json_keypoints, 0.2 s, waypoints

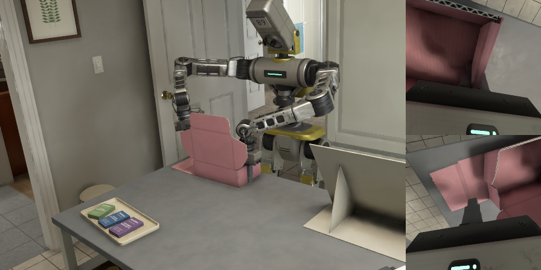R 470 -207 959, 10 24 -96, -2 97 24, 0. L 465 97 875, 0 0 -100, -3 100 0, 9. Base. Camera 1630 1032 1561, -67 -67 -31, -68 72 -9
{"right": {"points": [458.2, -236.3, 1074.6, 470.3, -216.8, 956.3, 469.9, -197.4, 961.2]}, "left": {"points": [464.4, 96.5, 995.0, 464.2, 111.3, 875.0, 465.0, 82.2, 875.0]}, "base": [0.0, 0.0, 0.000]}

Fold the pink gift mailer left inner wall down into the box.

{"right": {"points": [466.4, -293.9, 1061.1, 472.2, -267.8, 943.6, 471.7, -248.6, 949.6]}, "left": {"points": [464.4, 96.3, 992.0, 464.3, 106.7, 872.0, 464.7, 86.5, 872.0]}, "base": [0.1, -0.1, 0.000]}
